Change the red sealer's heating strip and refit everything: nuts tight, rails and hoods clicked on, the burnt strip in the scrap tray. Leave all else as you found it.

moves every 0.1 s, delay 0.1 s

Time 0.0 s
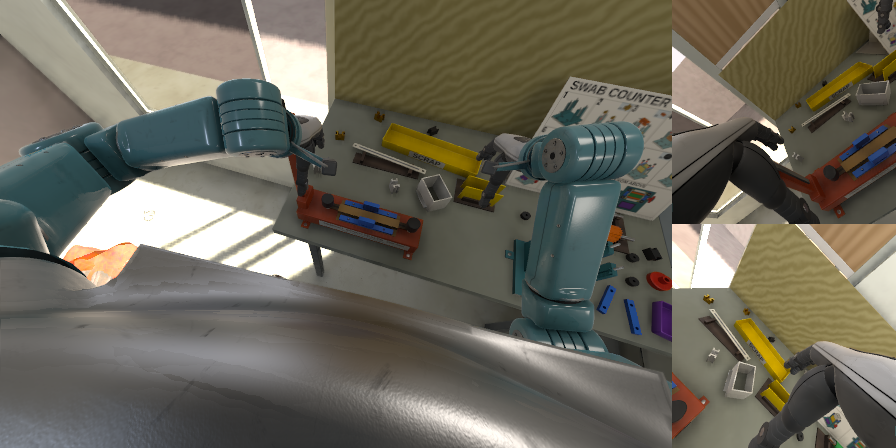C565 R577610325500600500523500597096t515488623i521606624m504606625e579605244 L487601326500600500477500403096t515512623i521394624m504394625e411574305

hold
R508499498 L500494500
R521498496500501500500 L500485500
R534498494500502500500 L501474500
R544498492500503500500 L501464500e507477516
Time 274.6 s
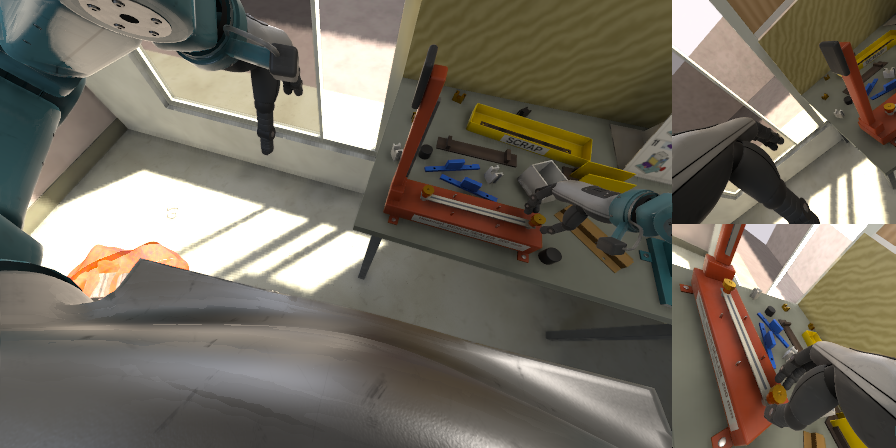C565 R609622308500600500474500597032t515523625i524570626m506570626e634544222 L481566320500600500477500403096t515512623i521394624m504394625e411549313

R499500500500470500500
R499500499500466500500
R499500499500459500500e496505524
R498500500500454500500
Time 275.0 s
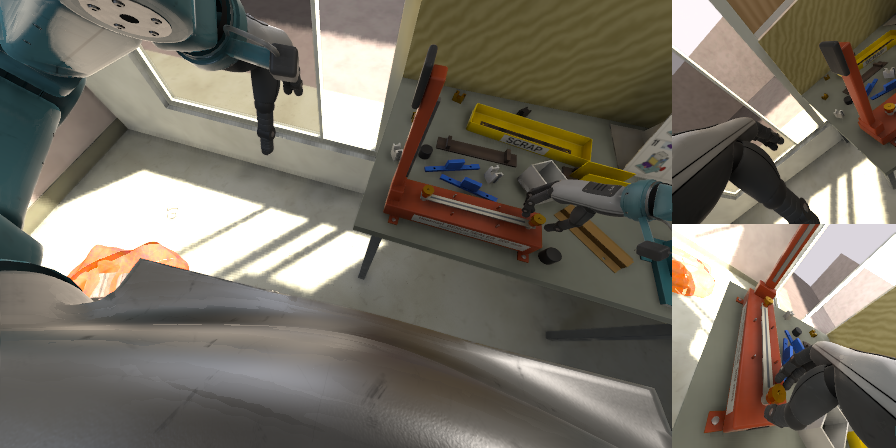C565 R609622308501600500435501576032t515523625i524570626m506570626e633545227 L481566320500600500477500403096t515512623i521394624m504394625e411549313

R499499501500449500500
R499500499500446500500
R500500499500444500500e481507549
R500500499499443500500
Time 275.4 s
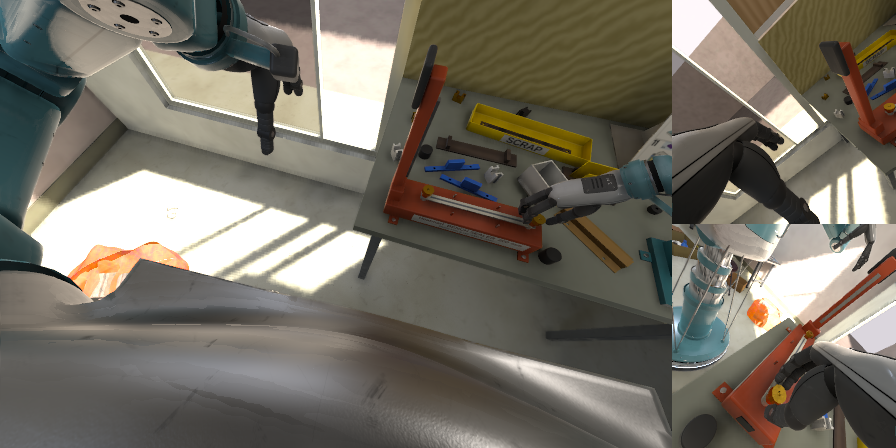C565 R608622308500600501401500513032t515523625i524570626m506570626e629549242 L481566320500600500477500403096t515512623i521394624m504394625e411549313

R500499500499443499500
R500500499500444499500e476500538
R501500499500444499500
R502500499499450499500
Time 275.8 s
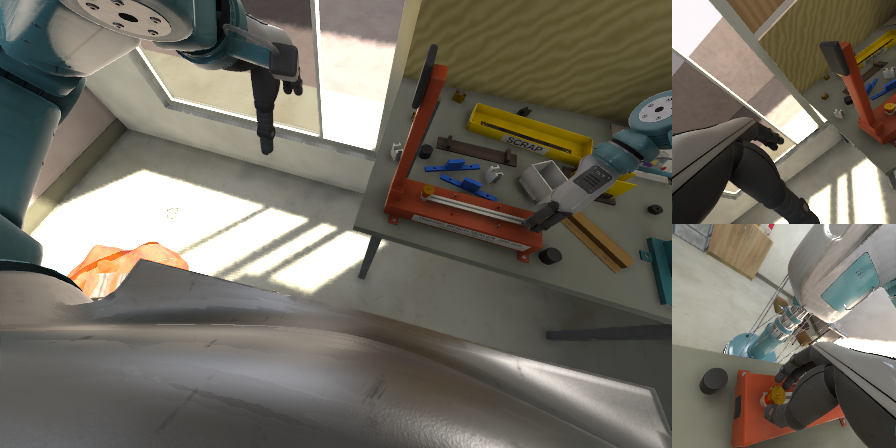C565 R608622307499600501423500436032t515523625i524570626m506570626e619550261 L481566320500600500477500403096t515512623i521394624m504394625e411548313

R502500500499471498500
R501501500500490499500
hold
hold
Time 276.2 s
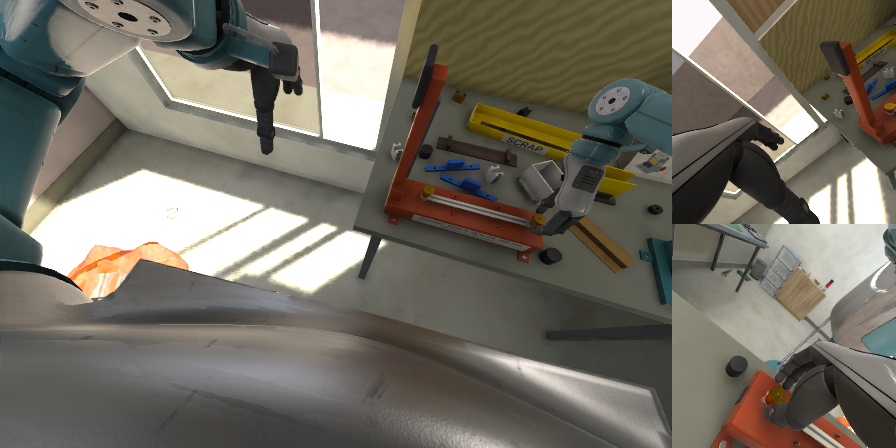C565 R608621307500600500460500408032t515523625i524570626m506570626e615550267 L481566320500600500477500403096t515512623i521394624m504394625e411548313

Rt500505500i500495500m500495500
Rt500506500i500494500m500494500
Rt500506500m500494500
Rt500501500i500494500m500494500
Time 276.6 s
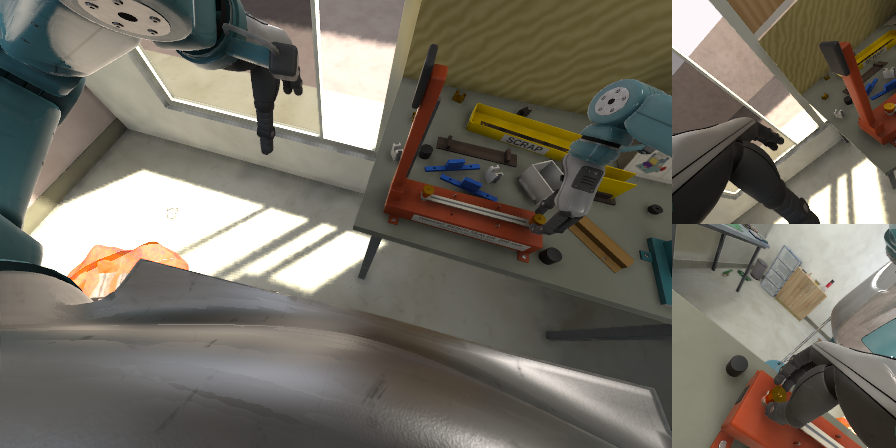C565 R608622307500600500460500408024t515527625i524566626m506566626e615550267 L481566320500600500477500403096t515512623i521394624m504394625e411548313

Ri500494500m500494500
Ri500494500m500494500
Rt500503499i500498499m500498499
Rt501510498i499497499m500496498
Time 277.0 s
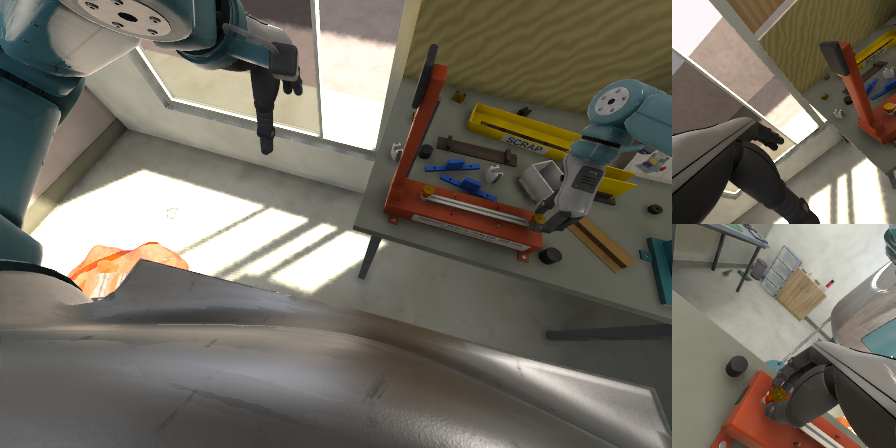C565 R608622307500600500460500408020t515526625i524560626m507561626e615550267 L481566320500600500477500403096t515512623i521394624m504394625e411548314

Rt502517496i499495498m499494497
Rt502520494i498492497m499491496
R500500500500507500500
R499500500500527500500i498491497m500490495e507499491
R499500500500546500500t501515496i499493498m500491496
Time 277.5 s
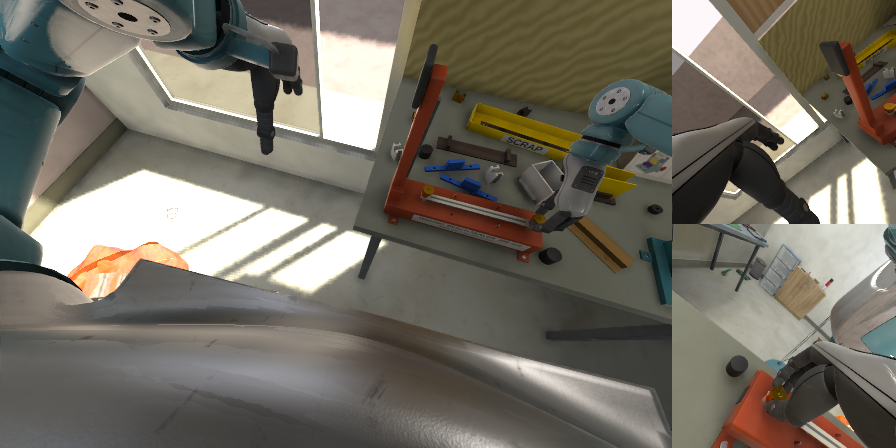C565 R608622307500600500457500410017t515529624i524560625m506561626e615550266 L481566320500600500477500403096t515512623i521394624m504394625e411548313

R499500500500555500500t500513496i499494498m500493497
R499500501500556500500e524499462
R500500501500556500500t500514496m500492497
R500500501501556500500
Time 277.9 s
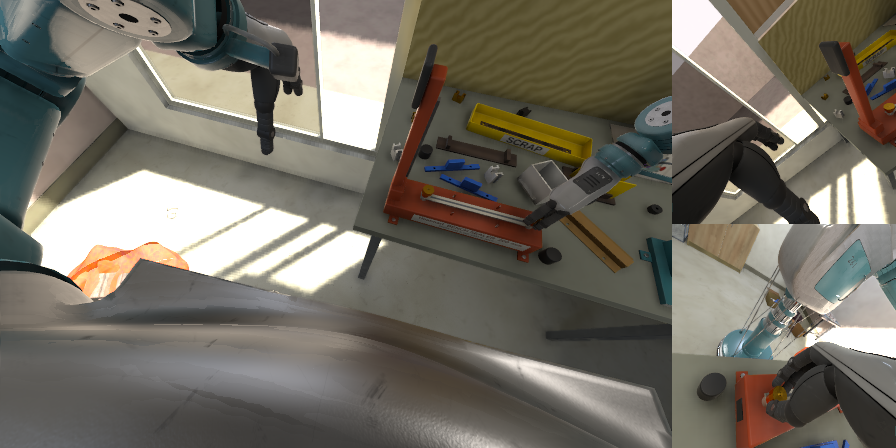C565 R608622307500600500407500462017t515528624i524560625m506561626e623550255 L481566320500600500477500403096t515512623i521394624m504394625e411549313

R500500501501556500500t501515496e521491451
R501500501501555500500t501517496i498493498m499491497
R501500501500551500500t501518495i498492498m499490496
R502500501500547500500
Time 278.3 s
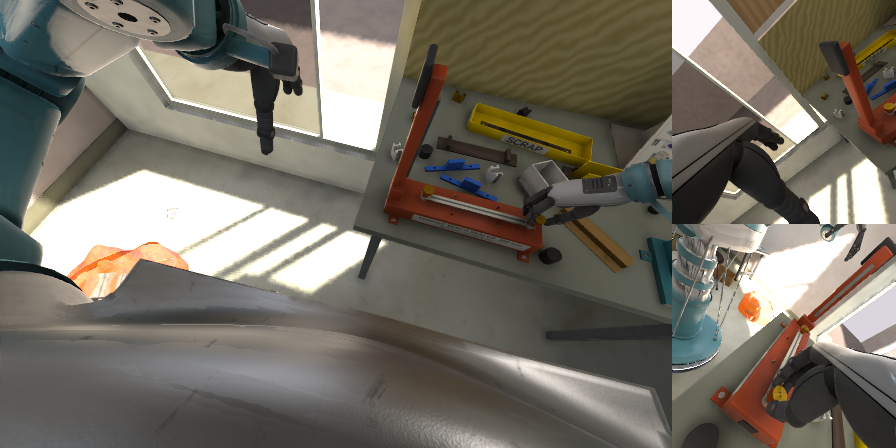C565 R608622308501600500409501542017t515528624i524560625m507562626e632547235 L481566320500600500477500403096t515512623i521394624m504394625e411548314

R502500501501540500500m499489495
R502500501501534500500
R502500501501530500500
R502501501500529500500
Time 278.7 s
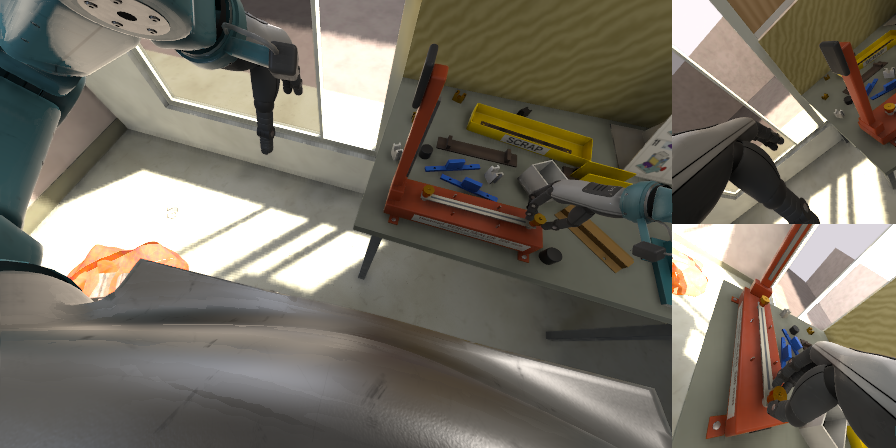C565 R608622308500600499449500586017t514529624i524560626m506562626e634544224 L481566320500600500477500403096t515512623i521394624m504394625e411548314

R501500501500529500500t504518495i498491497
R501500500500530499500
R502500500500531499500
R502500500500533500500t507517495
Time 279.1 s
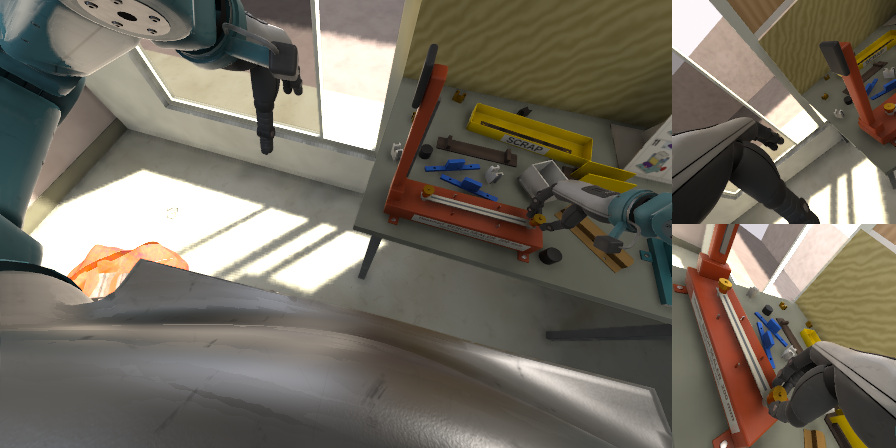C565 R608622308500600500489500599016t512529624i524560626m506561626e634544222 L481566320500600500477500403096t515512623i521394624m504394625e411548313

R502500501500542500500
R502500501500550500500e496509526
R502500500501555500500
R502500500501557499500
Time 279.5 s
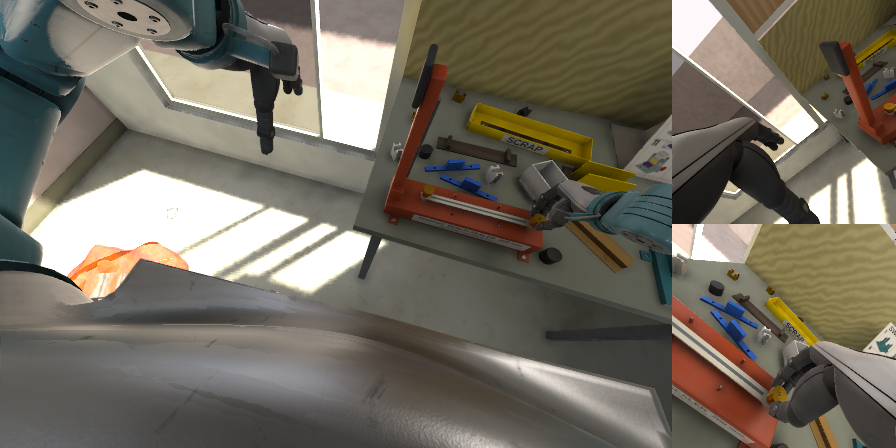C565 R608622308500600499546501589016t511529624i524560626m506561625e633547228 L481566320500600500477500403096t515512623i521394624m504394625e411548314

R500500500500557500500t509518495m500494498
R499499501500553500500t512518495i498490496e482514543
R497499502500533500500
R498499503500513500500
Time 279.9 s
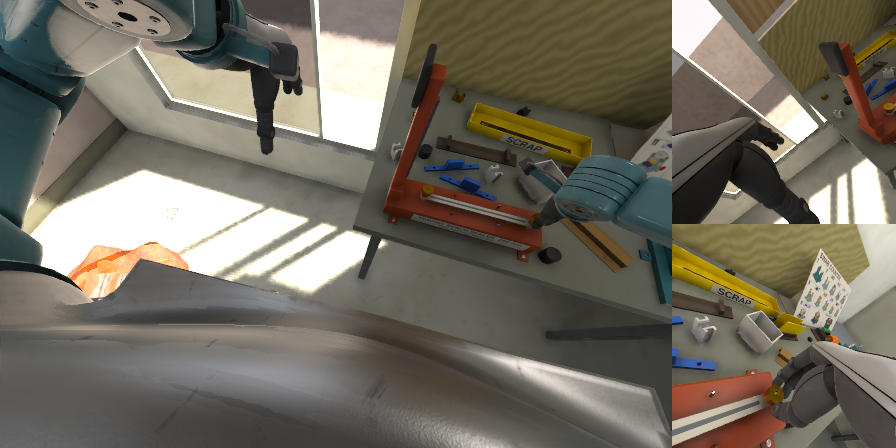C565 R609622307500600500596500528012t508530624i524560626m506555624e627554244 L481566320500600500477500403096t515512623i521394624m504394625e411548314

Rt514517495i498489496m500498499
R499499504500500500500
hold
Rt511513497i498491497
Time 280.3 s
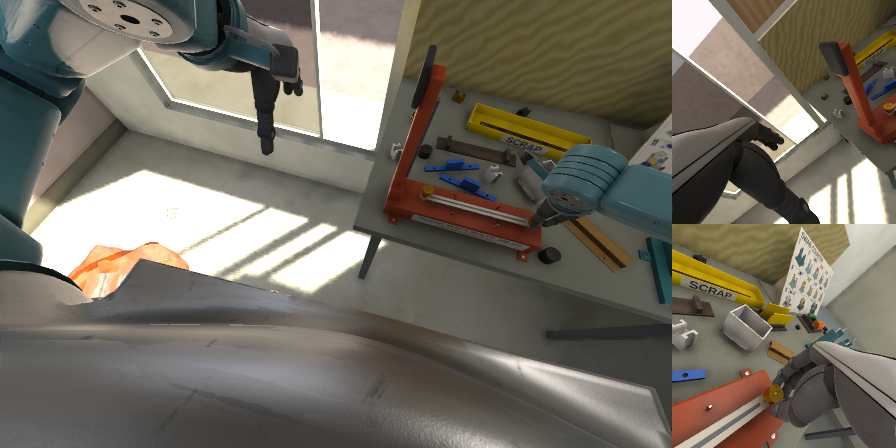C565 R609622307501600500599499517012t509531624i524560625m506555624e626555247 L481566320500600500477500403096t515512623i521394624m504394625e411549314

Rt504504499i499497499m500499500
Rt500499500i500501500m500501500
Rt500499500i500501500m500502500
Rt501499500i500502500m500502500
R498500503t502498500i500503500m500503500
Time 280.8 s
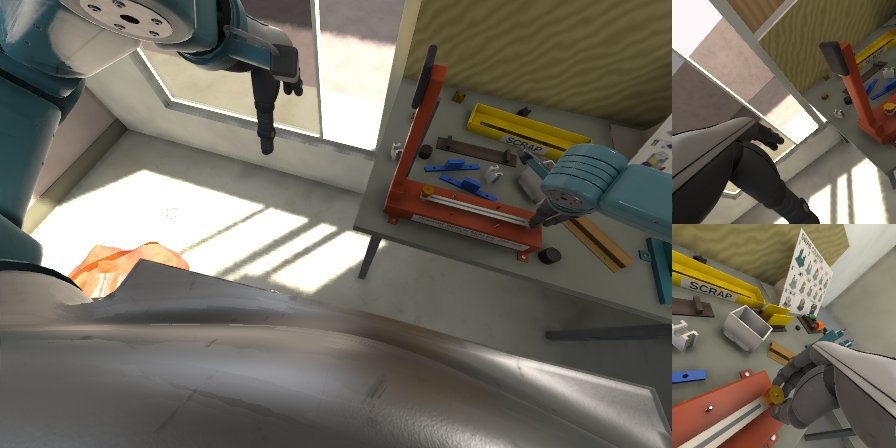C565 R609622307501600500599499517015t507529624i524561626m506557624e626555247 L481566320500600500477500403096t515512623i521394624m504394625e411549314

Rt503495500i500506500m500507500
Rt506491500i500509500m500514500
Rt508491500m500515500
Rt505497501m500508501
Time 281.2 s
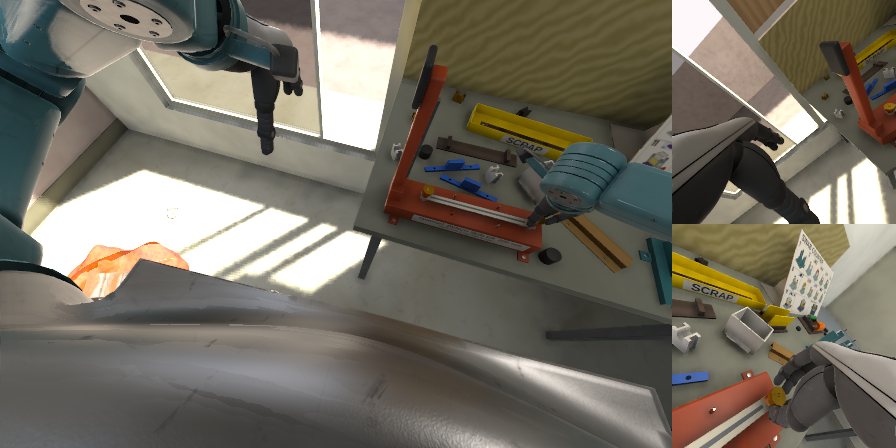C565 R609622308501600500599499517027t510523624i524567626m506565624e626555247 L481566320500600500477500403096t515512623i521394624m504394625e411549313

Rt502501501m500501501
hold
R500498500t500502500
R500487500
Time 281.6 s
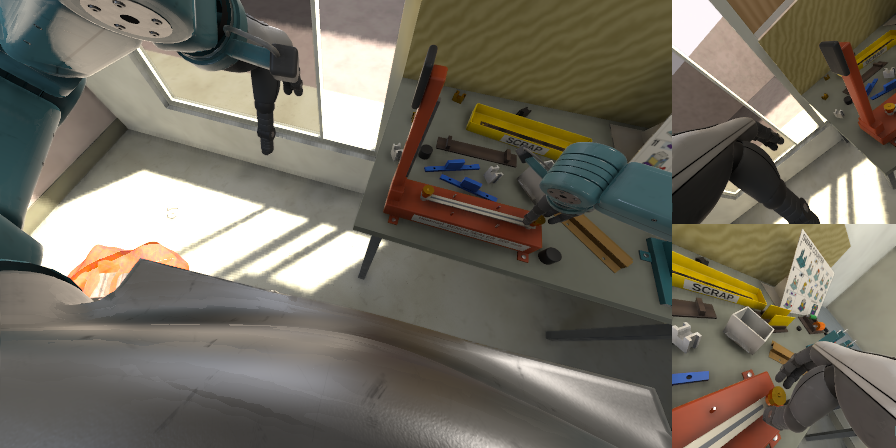C565 R609622308500600500598500517036t515520625i524571626m506572625e626555247 L481566320500600500477500403096t515512623i521394624m504394625e411549313

R498477500500497500500
R486481504501482499500
R472491509501466497500
R462497512501458497500e501495500
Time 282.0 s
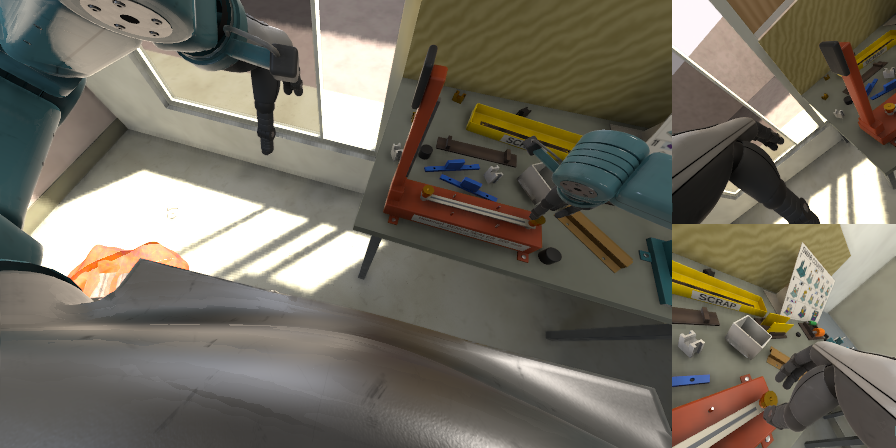C565 R607615309501600501596499528035t515521624i524571626m506572625e627552246 L481566320500600500477500403096t515512623i521394624m504394625e411549313

R458498513502457497500e501495501
R457499513503457498500e501497499
R458500513503456498500e501498498
R459501513503456499500e501498498
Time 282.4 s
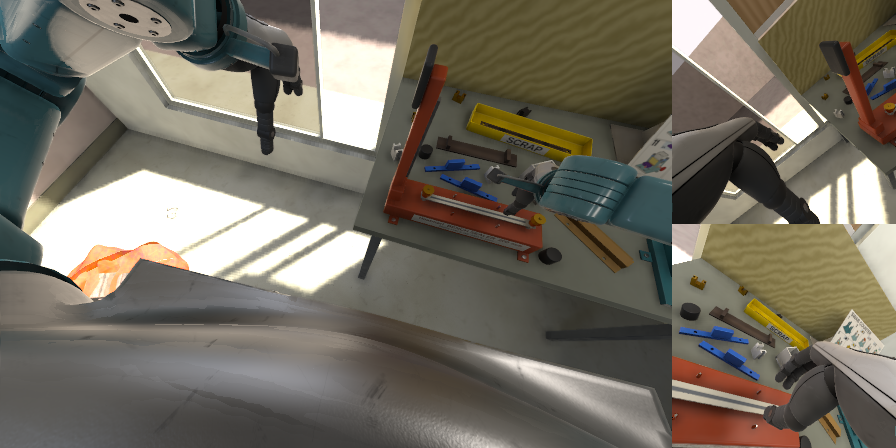C565 R590614314504600505561493579035t515521624i524571626m506572625e627551246 L481566320500600500477500403096t515512623i521394624m504394625e411549313

R458502513503457500500e501498500
R458502514504457500500e499497504
R459502514504456501500e497495508
R460503513503456502500e496490513
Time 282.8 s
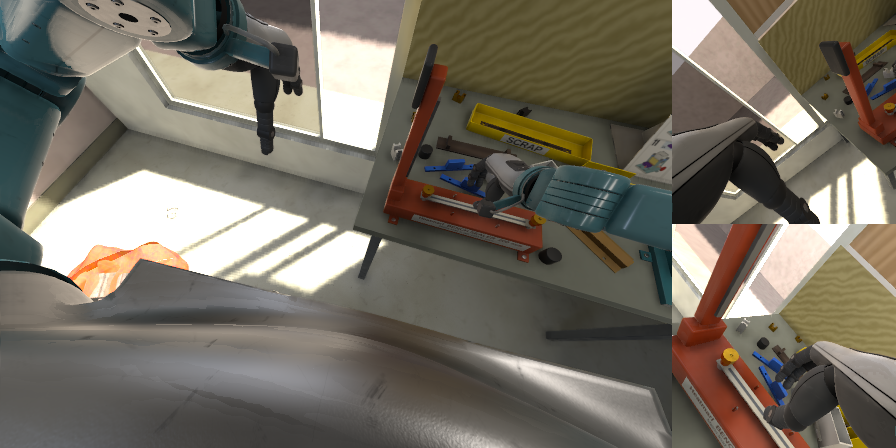C565 R572614320501599512502488599035t515521624i524572626m506572625e627549247 L481566320500600500477500403096t515512623i521394624m504394625e411548313

R462504512503458502500e492487521
R468503511503467502500
R477503510502478502500
R488509505501489501500
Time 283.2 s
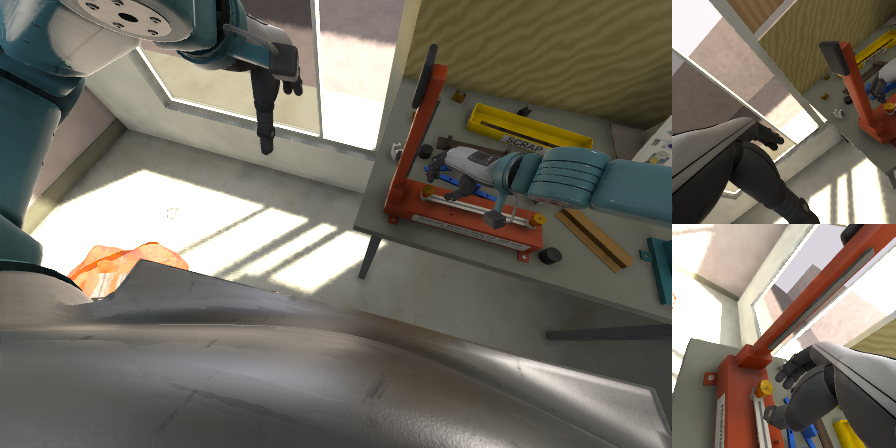C565 R555616325492599514447484583035t515521624i524572626m506572625e624545255 L481566320500600500477500403096t515512623i521394624m504394625e411548313

R497515502
R500515500
R500509500
R500504500
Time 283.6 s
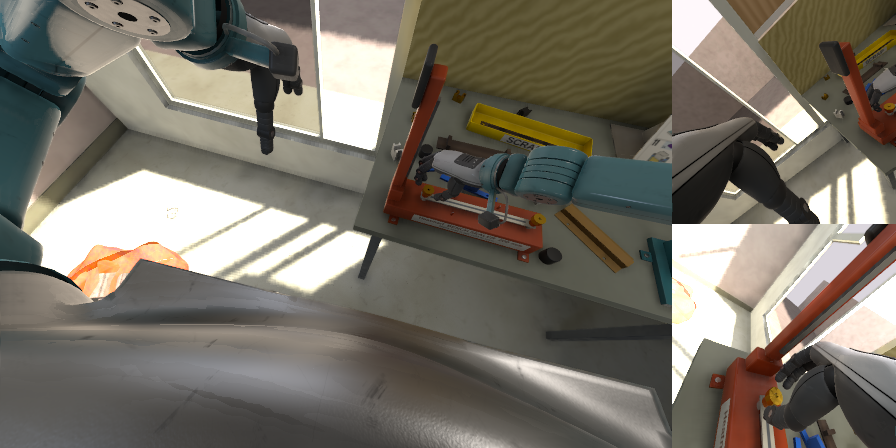C565 R552621326490599514439483577035t515521624i524572626m506572625e621546259 L481566320500600500477500403096t515512623i521394624m504394625e411548314

hold
hold
Rt500503500i500497500m500497500
Rt500505500i500494500m500495500
Rt500505500m500495500
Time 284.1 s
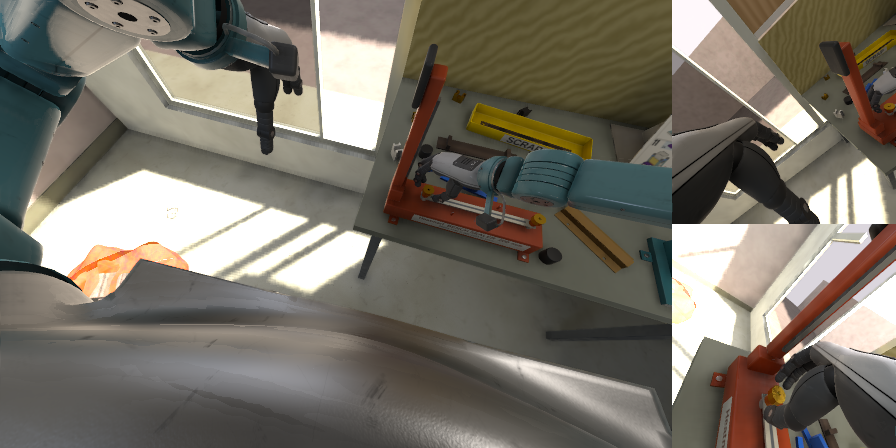C565 R552622326490598514439483578033t515523624i524570626m506570625e621547259 L481566320500600500477500403096t515512623i521394624m504394625e411548313

Rt500505500i500494500m500495500
Rt500505500i500494500m500495500
Rt499500500i500494500m500495500
Rt500499500i500494500m500495500
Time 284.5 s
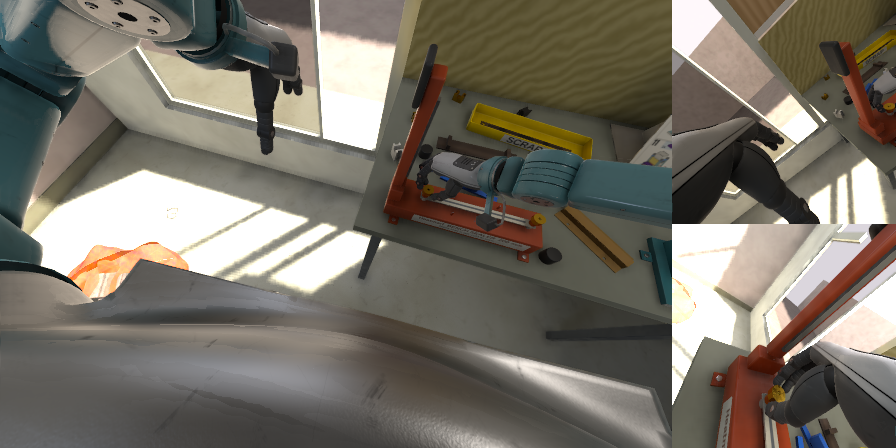C565 R552622326490598514439483578021t515527625i524563626m506564625e621547259 L481566320500600500477500403096t515512623i521394624m504394625e411548314

Ri500499500m500495500
R500501500t500502499i499498499m500499499
Rt501510498i499495498m500498498
Rt501515497i499492498m500496498
Rt501514497i499492498m500495498
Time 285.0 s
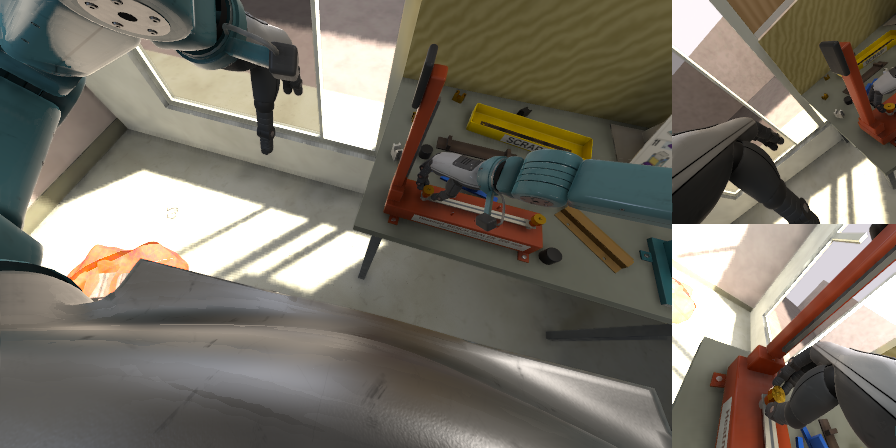C565 R552622326490598514439483578019t515527624i524561626m506561625e621547259 L481566320500600500477500403096t515512623i521394624m504394625e411548313

R500500500499503500500
R499501500495519498500i498492497m499495498
R498501501492536496500e492525504
R499500501495545497500t503513497m499494498
